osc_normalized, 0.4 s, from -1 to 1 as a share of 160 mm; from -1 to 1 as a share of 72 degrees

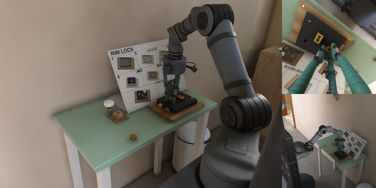R 508 -278 64, 0 0 -100, -97 25 0, 25. Base. Camera -94 402 558, 68 -56 -47, -63 -78 1

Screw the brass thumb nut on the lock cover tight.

[0.000, 0.002, -0.002, 0.000, 0.000, -0.663, 0.77, 0.000, 0.000, 0.000]
